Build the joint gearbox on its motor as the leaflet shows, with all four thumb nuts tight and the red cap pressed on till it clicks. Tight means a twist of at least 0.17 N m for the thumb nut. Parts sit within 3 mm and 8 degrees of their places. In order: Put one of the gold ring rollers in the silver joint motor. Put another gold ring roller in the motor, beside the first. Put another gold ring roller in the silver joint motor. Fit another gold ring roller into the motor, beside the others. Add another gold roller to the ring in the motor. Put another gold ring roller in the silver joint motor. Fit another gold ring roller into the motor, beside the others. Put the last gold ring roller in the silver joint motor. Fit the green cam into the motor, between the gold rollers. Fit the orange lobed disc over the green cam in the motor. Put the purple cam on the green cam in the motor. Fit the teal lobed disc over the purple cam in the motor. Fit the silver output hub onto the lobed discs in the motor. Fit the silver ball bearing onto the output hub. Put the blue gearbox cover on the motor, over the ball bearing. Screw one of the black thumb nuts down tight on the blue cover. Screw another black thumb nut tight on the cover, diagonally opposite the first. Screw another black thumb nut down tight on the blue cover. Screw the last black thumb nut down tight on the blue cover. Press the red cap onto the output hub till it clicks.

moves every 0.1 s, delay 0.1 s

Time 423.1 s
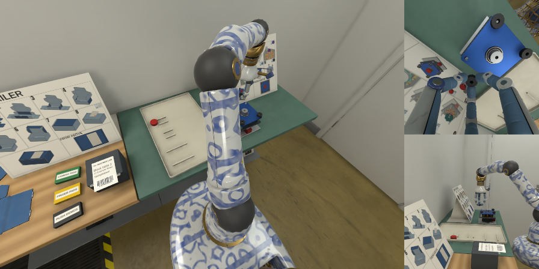C553 R554621397500600500424500435018t500483646i514508647m484508646e515551327

R511509500500494499500
R504505500
hold
hold
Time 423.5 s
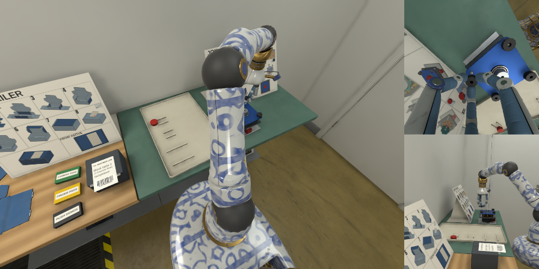C553 R558624397501600500429500429018t500483646i514508647m484508646e517551328

hold
Ri490493495m511495495
hold
hold
R500502500500505500500
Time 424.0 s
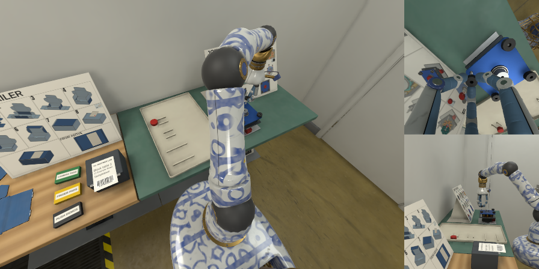C553 R558624397501600500429501429018t500483646i515508647m485509646e516551328

R500503500500509500500
R500503500
R500503500
R500503500
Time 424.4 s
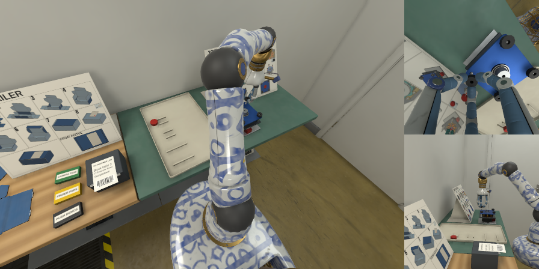C553 R558625397501600500424501435018t500483646i515508647m485509646e516552328

R500505500
R500507500
R500507500
R500504500
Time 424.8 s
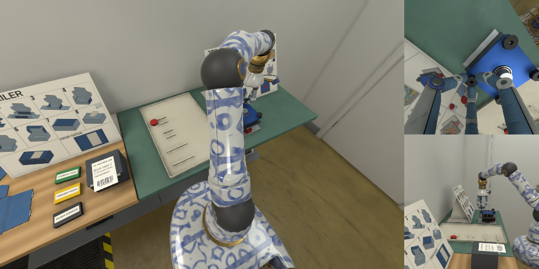C553 R558628397501600500424500435018t500483646i515508647m485509646e516552329

R500501500501501500500
hold
R500500499500500500500
hold
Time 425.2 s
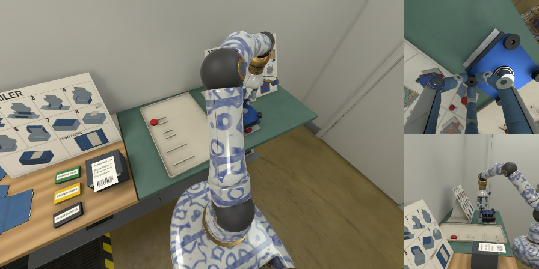C553 R558628397501600501423501436018t500483646i515508647m485509646e516552329

R500500500
R500501500500501500500
R500501500500508500500
R499500500500517500500
R499500499500533500500
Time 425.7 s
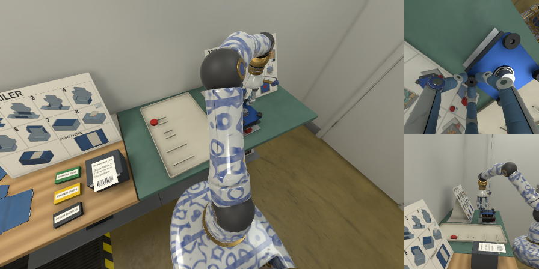C553 R558629397501600501421501439018t500483646i515508647m485509646e516552329

R500500499500548500500
R500500500500555500500e489509507
R500500500500555500500t500509496i489495495m510493495
R500500500500556500500e487510508
